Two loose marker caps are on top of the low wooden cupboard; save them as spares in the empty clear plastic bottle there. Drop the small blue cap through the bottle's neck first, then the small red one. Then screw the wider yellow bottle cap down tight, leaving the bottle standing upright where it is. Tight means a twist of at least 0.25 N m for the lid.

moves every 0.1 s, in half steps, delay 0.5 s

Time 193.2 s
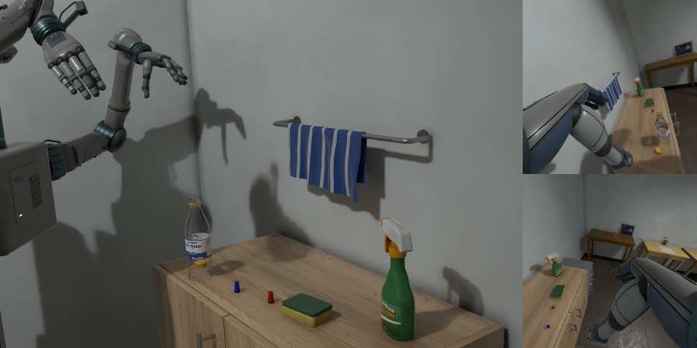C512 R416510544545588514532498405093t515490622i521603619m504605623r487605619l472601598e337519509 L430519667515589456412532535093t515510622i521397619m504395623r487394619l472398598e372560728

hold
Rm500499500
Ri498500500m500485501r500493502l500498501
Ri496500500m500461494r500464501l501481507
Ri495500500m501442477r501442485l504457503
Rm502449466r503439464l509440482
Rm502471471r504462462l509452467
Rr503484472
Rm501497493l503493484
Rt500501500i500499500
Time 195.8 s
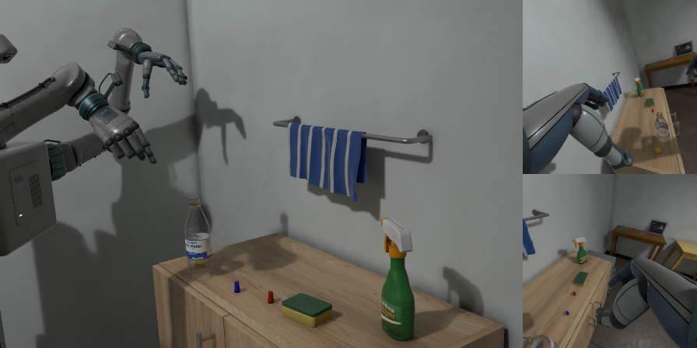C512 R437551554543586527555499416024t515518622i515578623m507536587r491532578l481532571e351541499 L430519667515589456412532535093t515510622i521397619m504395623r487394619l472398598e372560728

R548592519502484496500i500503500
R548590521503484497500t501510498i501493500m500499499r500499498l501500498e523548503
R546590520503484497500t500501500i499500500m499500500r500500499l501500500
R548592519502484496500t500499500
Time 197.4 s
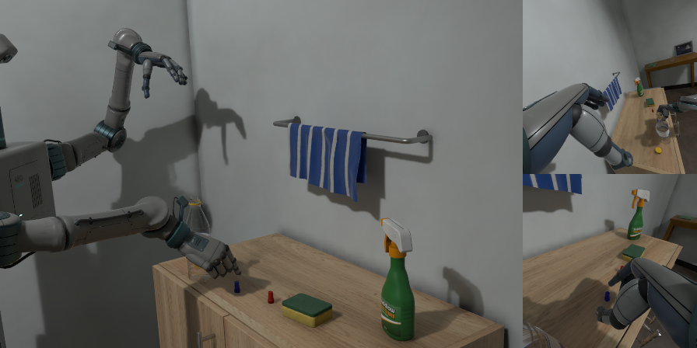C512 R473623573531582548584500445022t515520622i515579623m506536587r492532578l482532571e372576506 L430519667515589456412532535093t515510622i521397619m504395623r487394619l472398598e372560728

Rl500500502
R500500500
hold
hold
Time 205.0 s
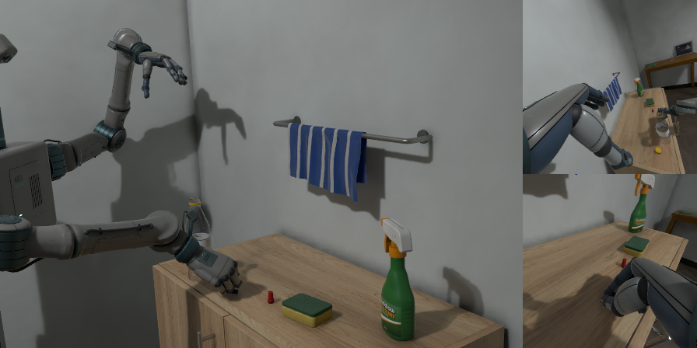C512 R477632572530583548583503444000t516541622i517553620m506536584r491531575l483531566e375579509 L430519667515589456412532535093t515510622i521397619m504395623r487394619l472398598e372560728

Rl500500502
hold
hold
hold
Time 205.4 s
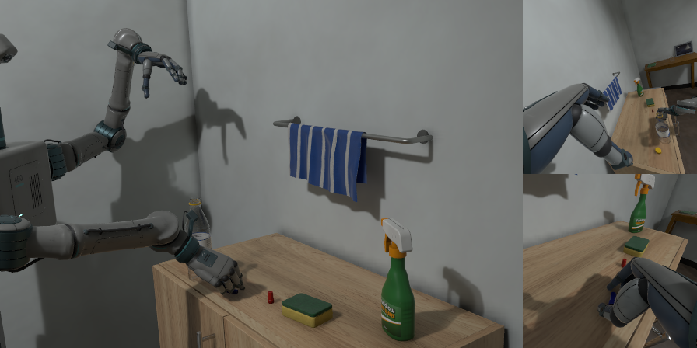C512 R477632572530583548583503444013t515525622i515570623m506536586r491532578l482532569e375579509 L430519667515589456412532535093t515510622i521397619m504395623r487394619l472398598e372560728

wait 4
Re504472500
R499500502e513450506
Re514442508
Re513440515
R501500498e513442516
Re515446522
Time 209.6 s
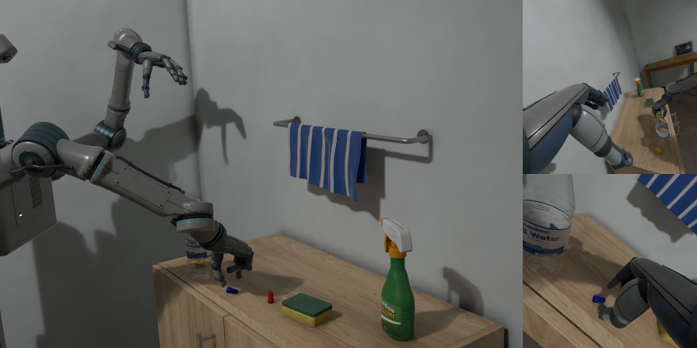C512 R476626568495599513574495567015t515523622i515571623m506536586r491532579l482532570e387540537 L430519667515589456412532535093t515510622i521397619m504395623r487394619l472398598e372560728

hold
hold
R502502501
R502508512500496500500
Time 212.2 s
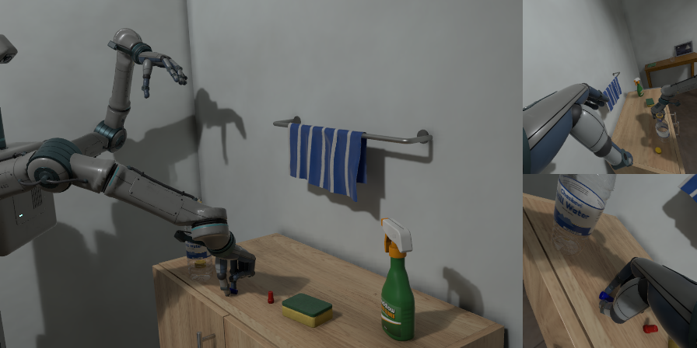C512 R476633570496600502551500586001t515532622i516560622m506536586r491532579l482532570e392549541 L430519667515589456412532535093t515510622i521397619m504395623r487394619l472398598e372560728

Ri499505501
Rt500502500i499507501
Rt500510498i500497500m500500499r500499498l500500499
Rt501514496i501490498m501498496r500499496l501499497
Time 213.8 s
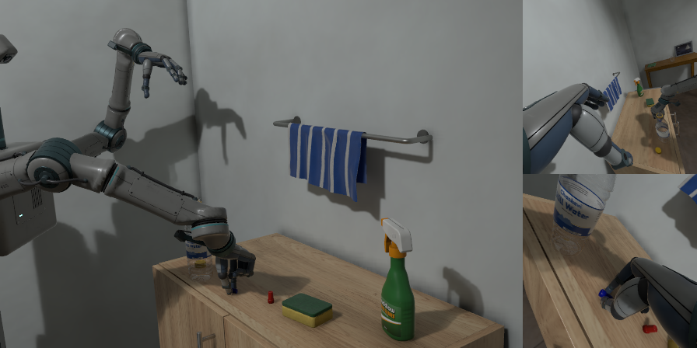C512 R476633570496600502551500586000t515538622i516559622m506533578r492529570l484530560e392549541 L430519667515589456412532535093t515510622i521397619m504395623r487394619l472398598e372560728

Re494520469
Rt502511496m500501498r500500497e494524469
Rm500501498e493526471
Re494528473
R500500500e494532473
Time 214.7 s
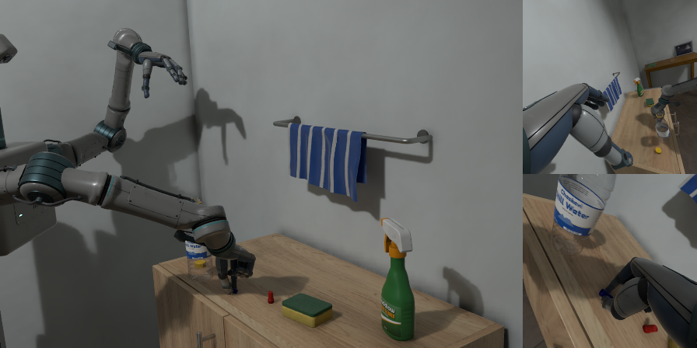C512 R476633570495600502551500586000t515539621i516561622m507532570r492528565l484531556e390555532 L430519667515589456412532535093t515510622i521397619m504395623r487394619l472398598e372560728

R499462497524518506500t500505498i500496499m500500501l500500502
R497460497527522508500m500500503r500501500l500500503
R494460499528522506500m500500504r500501501l500500504
R488460502528522506500
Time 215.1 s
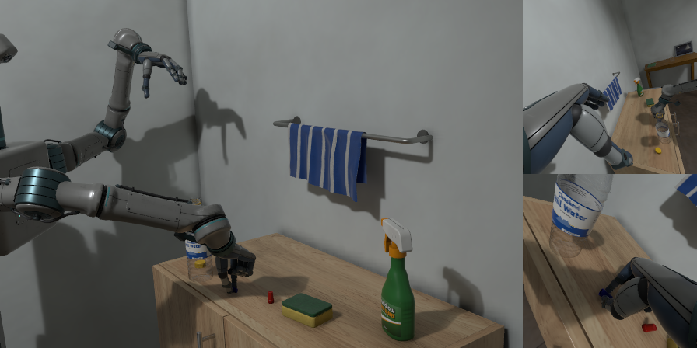C512 R476632570495600505552499585000t516539621i516560622m507533570r492528564l484531556e388560527 L430519667515589456412532535093t515510622i521397619m504395623r487394619l472398598e372560728

R483462504530524506500
R480464506530524506500
R476466509530524506500m500500501r499500500l501500502
R474466510530522506500
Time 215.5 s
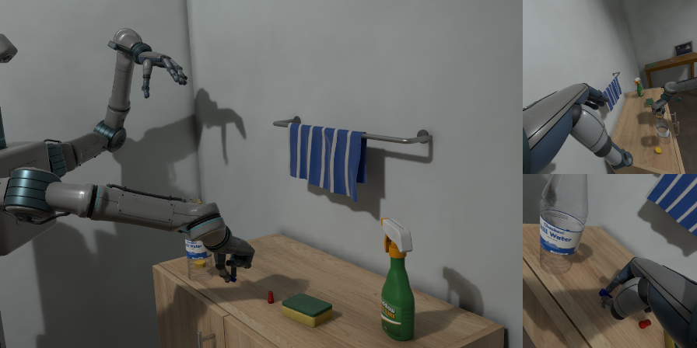C512 R475624570493597522564487576000t516539621i516561622m507533571r492529565l483531557e385559522 L430519667515589456412532535093t515510622i521397619m504395623r487394619l472398598e372560728

R474468510529522508500
R474468510529522508500
R471468511530524506500
R471468511528524506500
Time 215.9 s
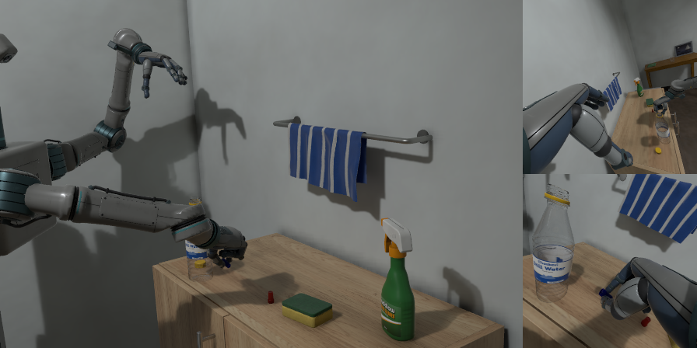C512 R472616572495590544577476559000t516539621i516562622m507533574r492529566l483531559e378557513 L430519667515589456412532535093t515510622i521397619m504395623r487394619l472398598e372560728

R471468511528522506500
R473470512530522506500
R473470512530522506500
R471470511528522506500
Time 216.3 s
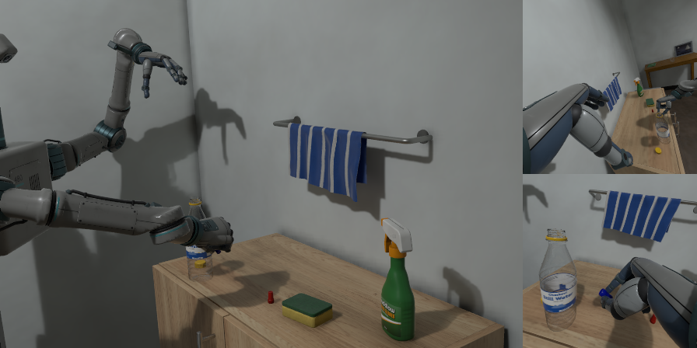C512 R466608575499578563587469539000t516539621i516562622m507533575r492529568l483530560e369557505 L430519667515589456412532535093t515510622i521397619m504395623r487394619l472398598e372560728

R470470513530524506500
R471470516530524506500
R472470514530522506500
R472468514528522506500t500506498i501494498
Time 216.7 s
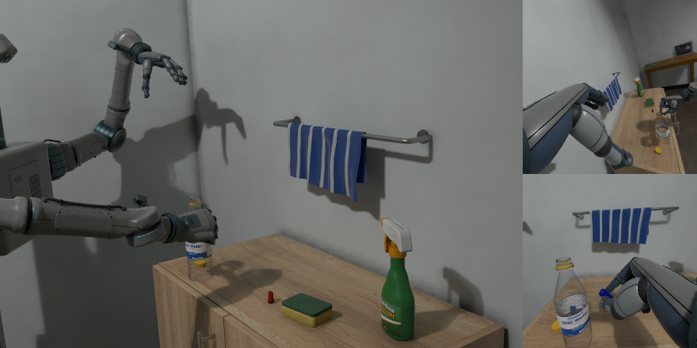C512 R460600578509562578593468515000t516539621i516562622m507533575r492529568l483530560e360559498 L430519667515589456412532535093t515510622i521397619m504395623r487394619l472398598e372560728

R470468513527524508500t500507498i501493498r500500498
R470468513530524506500t500508497i501491498m500500499r500500497l501501500e477538497
R471468516531522505500t501509497m500500497l501501499
R471468516530522506500t501510496i501490497r500500496l500500499
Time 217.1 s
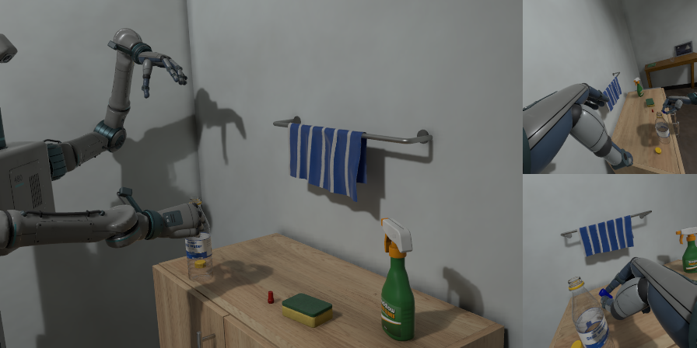C512 R454593581521544587596472492000t516539621i516562622m507533575r492529568l483530560e352567493 L430519667515589456412532535093t515510622i521397619m504395623r487394619l472398598e372560728

R473470517528522506500t501509497i501491498m500500497l500500499
R476472516526522505500t501507497i501493498
R477476514524518506500t501509497i501492498l501500500
R482482512518514504500t501510496i501490497
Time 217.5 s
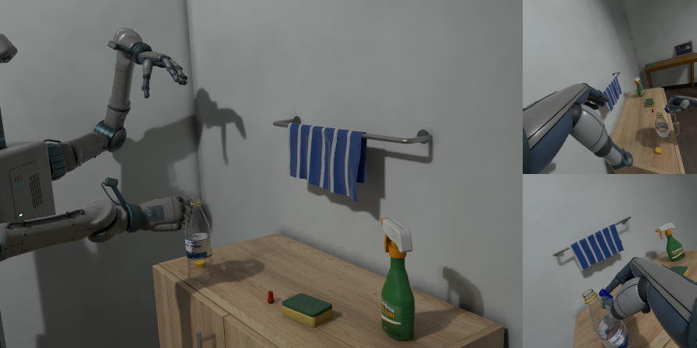C512 R448586584535527590593481470000t515539621i516561622m507533575r492529567l483531559e345576491 L430519667515589456412532535093t515510622i521397619m504395623r487394619l472398598e372560728

R490488509512510503500t501506498i501494499l501500500
Rt501505498i501495499m500500501l501500502
Rm500500503r499500500l501500503
R500500500r499500501
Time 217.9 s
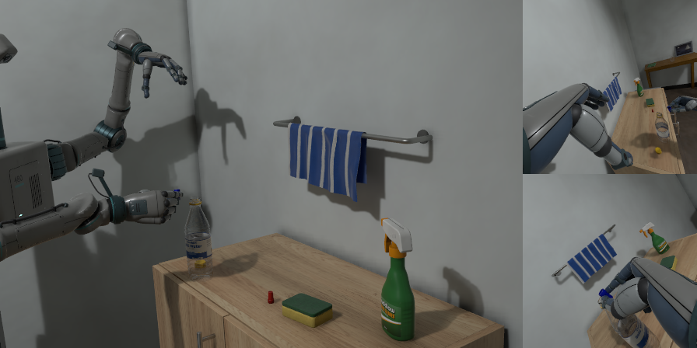C512 R443578587549510587587493451000t515539621i516561622m507533571r492529565l483531557e345580491 L430519667515589456412532535093t515510622i521397619m504395623r487394619l472398598e372560728

Rm500500503l501500503
R505502502
R519504511
R533506519501500498500
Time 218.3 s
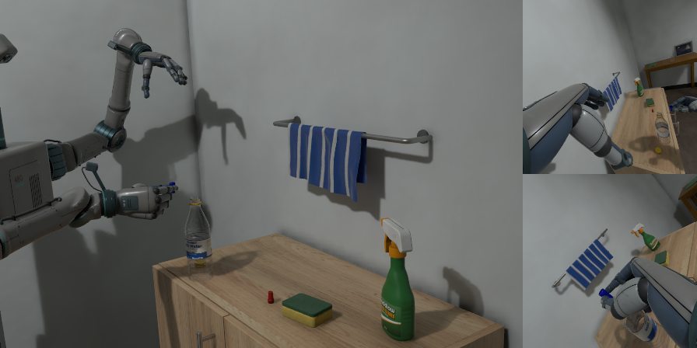C512 R441575589555503583583501445000t515539621i516562622m507533571r492529564l483531557e347581492 L430519667515589456412532535093t515510622i521397619m504395623r487394619l472398598e372560728

R542510523
R541510522
R530506517r500501500
R519508511
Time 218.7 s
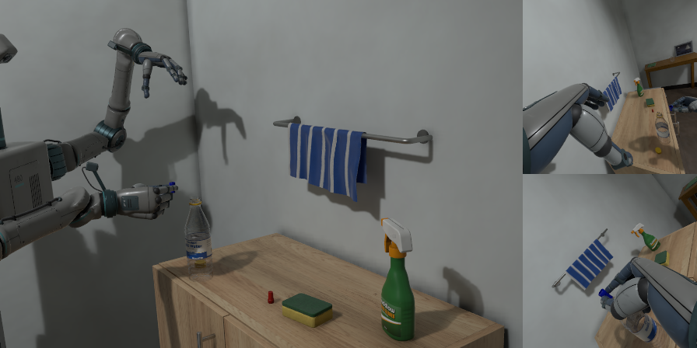C512 R441575589555503583583501445000t515539621i516561622m507533574r492529567l483530559e347581492 L430519667515589456412532535093t515510622i521397619m504395623r487394619l472398598e372560728

R512512507r500500499
R507516503
R504518502t501506498
R502516501
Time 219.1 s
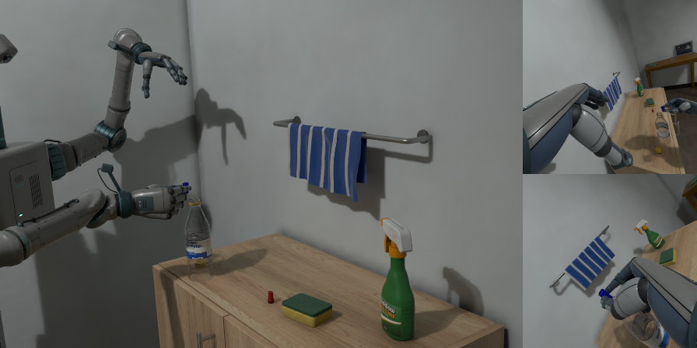C512 R449577594555502583584500445000t515539621i516561622m507533575r492529567l483530559e356584496 L430519667515589456412532535093t515510622i521397619m504395623r487394619l472398598e372560728

R500508500
hold
hold
Rt500504499i500497500r500500499l500500501
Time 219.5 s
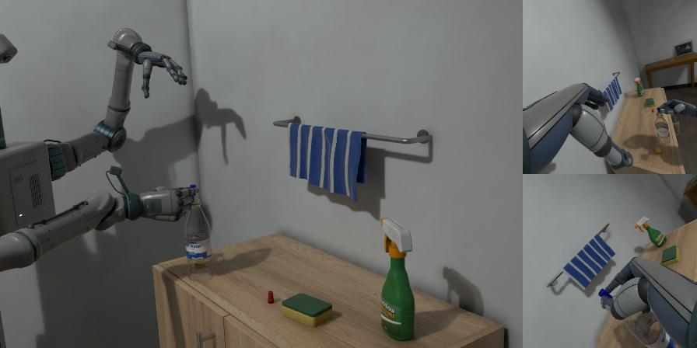C512 R452579596555503583583500445000t515539621i516561622m507533575r492530568l483530560e359586498 L430519667515589456412532535093t515510622i521397619m504395623r487394619l472398598e372560728

Rt500501500i500499500r500500499l500500501
Rt500498500i500502500r500500501l501500500
Rt500496500i500504501r499500500l501500500
Rt500491500i499508501m500500502r500500502l500500502
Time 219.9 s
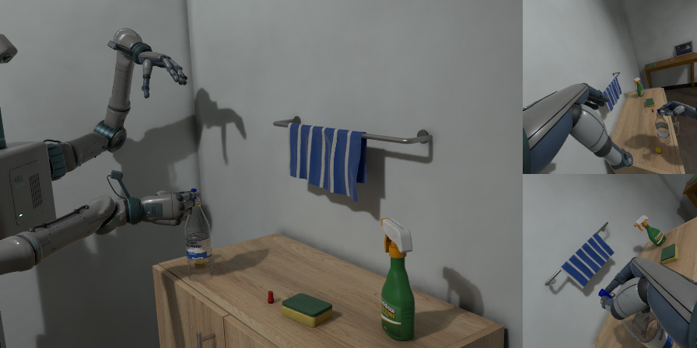C512 R453582596555503583583500445000t515539622i516561622m507533575r492529568l483530560e359587499 L430519667515589456412532535093t515510622i521397619m504395623r487394619l472398598e372560728

Rt500486500i499511501m500502507r500500504l500500504
Ri499508500m499502508r500500505l500501508
Rm499502507r500500505
Rt500497500m500501505r499501503
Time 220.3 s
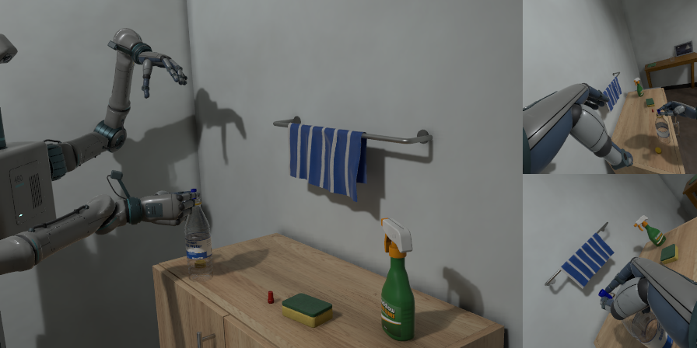C512 R453582596555503583583500445000t515537622i516562622m507533575r492529568l483530560e359587499 L430519667515589456412532535093t515510622i521397619m504395623r487394619l472398598e372560728

Rm500501503r499501503l500502504
R495496496497500501500m500501502l500501502
R485486489494504504500r500501502l500501502
R476478481491508511500m500501501l500501502
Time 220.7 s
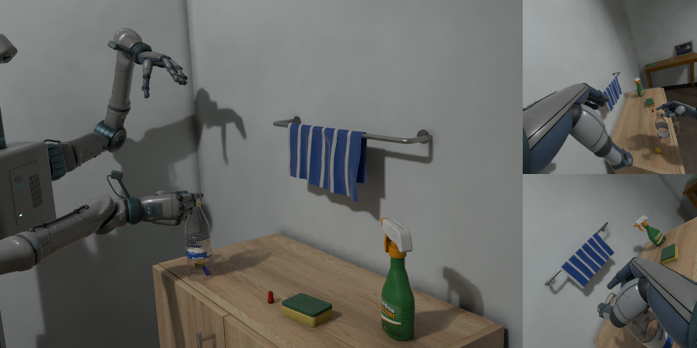C512 R453582596555503583583500445014t515524622i515572623m506534582r492529573l482530565e359587499 L430519667515589456412532535093t515510622i521397619m504395623r487394619l472398598e372560728

R476482470486510518500
R493496462480512520500e486464487
R525522457477516523500e504482500
R553546453478518525500e522486510
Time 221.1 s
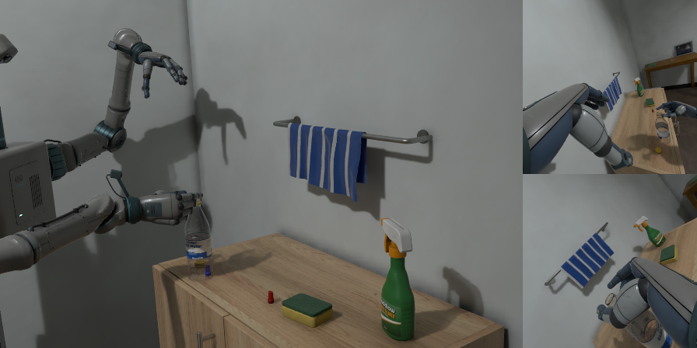C512 R452581595556504583583500444017t515522622i515573623m506536586r491531577l482532569e358586498 L430519667515589456412532535093t515510622i521397619m504395623r487394619l472398598e372560728

R566556453478516525500e527490512
R572558451476516525500
R569558452476518525500
R569558452475518526500
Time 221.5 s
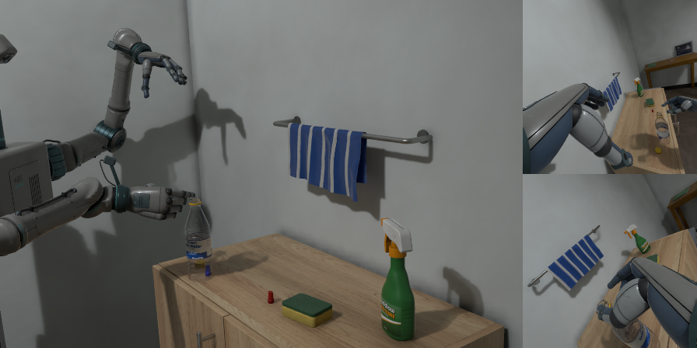C512 R449580587561521576578503437018t515522622i515573623m506536586r491531578l482533570e355578495 L430519667515589456412532535093t515510622i521397619m504395623r487394619l472398598e372560728

R571558452477518527500
R571558452478518525500
R569560452476518525500e553500545
R567560457477518523500
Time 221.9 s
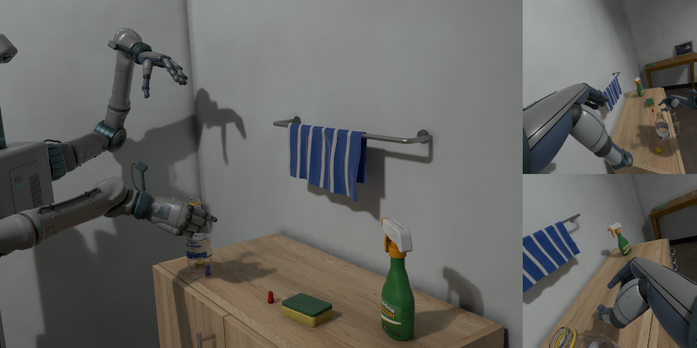C512 R464593576564545562568505427018t515522622i515573623m506536586r491531578l482533570e360576498 L430519667515589456412532535093t515510622i521397619m504395623r487394619l472398598e372560728

R562562468480516520500
R553556479485512515500
R537548494
R521534502
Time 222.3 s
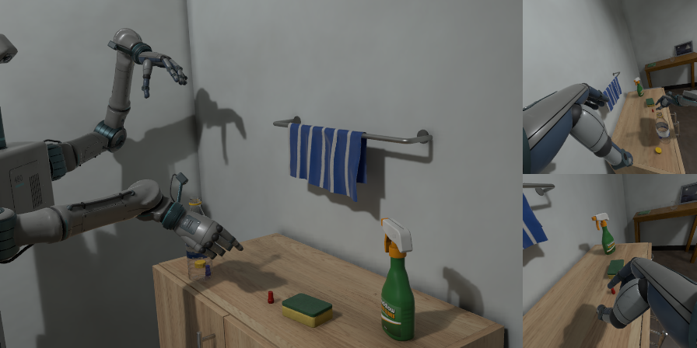C512 R480606565560566544557504418018t515522622i515573623m506536586r491531578l482533570e371573505 L430519667515589456412532535093t515510622i521397619m504395623r487394619l472398598e372560728

R507516503
hold
hold
hold
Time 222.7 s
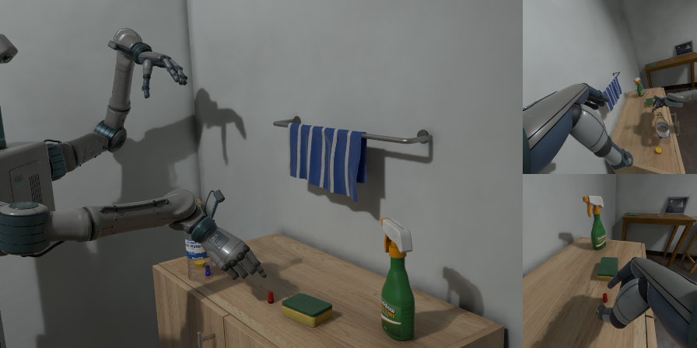C512 R492619558554579529548500412018t515522622i515573623m506536586r491531578l482533570e382574516 L430519667515589456412532535093t515510622i521397619m504395623r487394619l472398598e372560728

R508508491
R518518479
R518528479
R513534486
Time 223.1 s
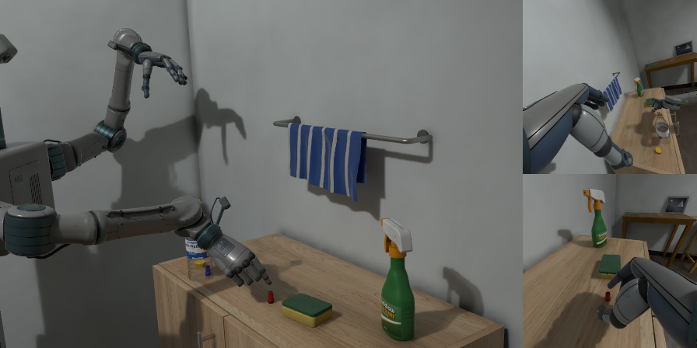C512 R494622559554579529548499412018t515522622i515573623m506536586r491531578l482533570e384576519 L430519667515589456412532535093t515510622i521397619m504395623r487394619l472398598e372560728

R507532494
R501524498
R498514499502502501500
hold
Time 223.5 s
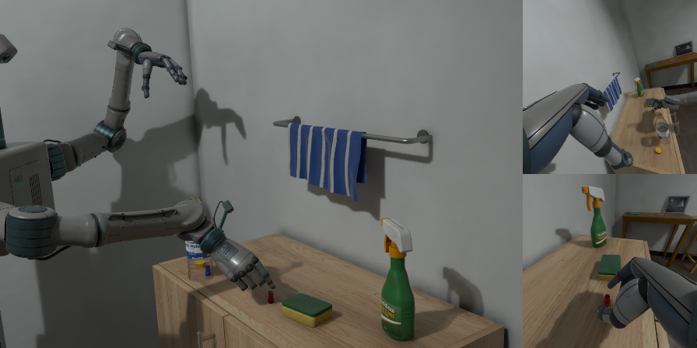C512 R496625556554579529548499412018t515522622i515573623m506536586r491531578l482533570e384577519 L430519667515589456412532535093t515510622i521397619m504395623r487394619l472398598e372560728

R500500500500500500500
hold
Rt500505500i500497500
hold
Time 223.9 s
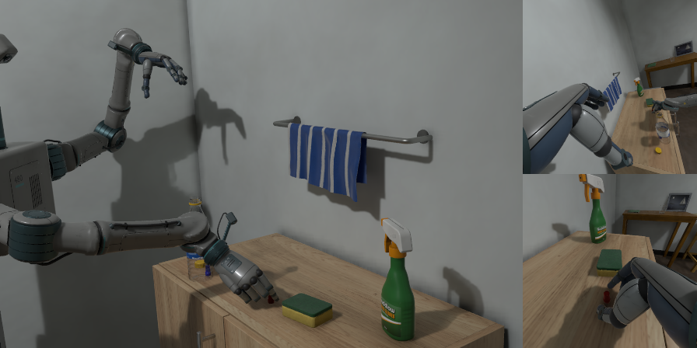C512 R497631555554579529548500412018t515522622i515573623m506536586r491531578l482533570e384580521 L430519667515589456412532535093t515510622i521397619m504395623r487394619l472398598e372560728

Rt500505500
Rt500504500i500497500
Rt500504500
Rt500504500i500498500
Rt500504500i500497500
Rt500504500
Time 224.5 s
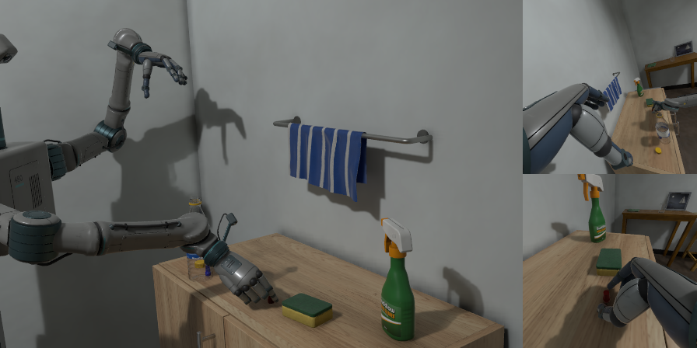C512 R497631555554579529548500412013t515526622i515571623m506536586r491531578l482533570e384580521 L430519667515589456412532535093t515510622i521397619m504395623r487394619l472398598e372560728

Rt499504500i500497500
Rt500504500i501496499
Rt500504500i501495499
Rt500503500i500498500
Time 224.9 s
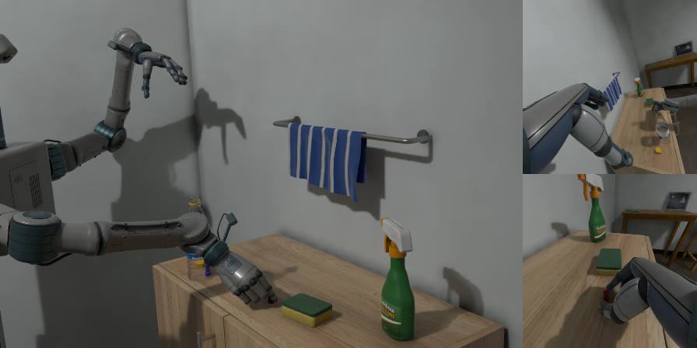C512 R497631555554579529548500412007t515530622i515568623m506536586r491531578l482533570e384580521 L430519667515589456412532535093t515510622i521397619m504395623r487394619l472398598e372560728

Rt500504500i500502501
Rt500499500
Ri500498500
Ri500495499
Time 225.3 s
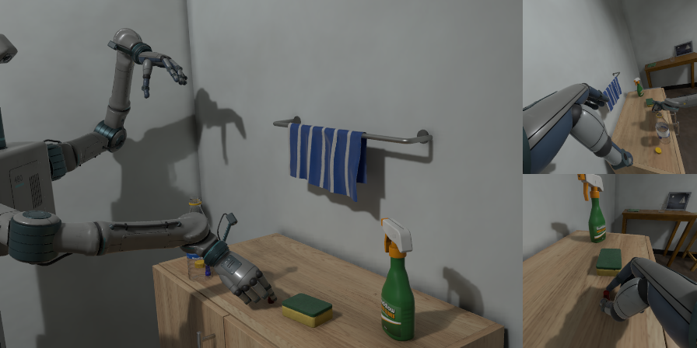C512 R497631555554579529548500412001t515535622i515564623m506536586r491531578l482533570e384580521 L430519667515589456412532535093t515510622i521397619m504395623r487394619l472398598e372560728

hold
Ri501496499
Rt500504499i500499500
Rt501509497i501495499m500499498r500499497l501499498
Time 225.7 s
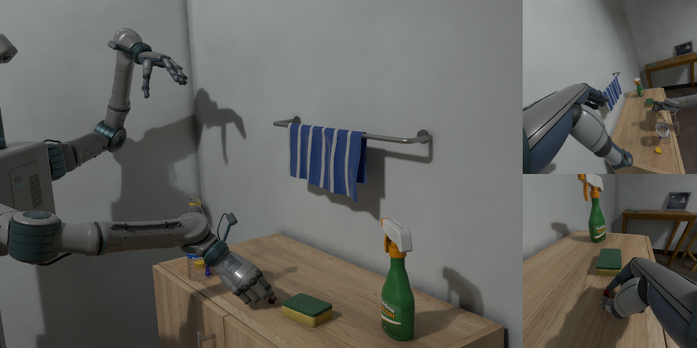C512 R497631555554579529548500412000t515538622i516564623m506537587r491531578l482533570e384580521 L430519667515589456412532535093t515510622i521397619m504395623r487394619l472398598e372560728

Rt501514495i501490498m500498496r500499496l502499496
Ri502488497m500498496r500499496
Rt501513495i502487496m500498496r500499496l502499496
Rt502514495i502487496m500498496r500499496l501499496
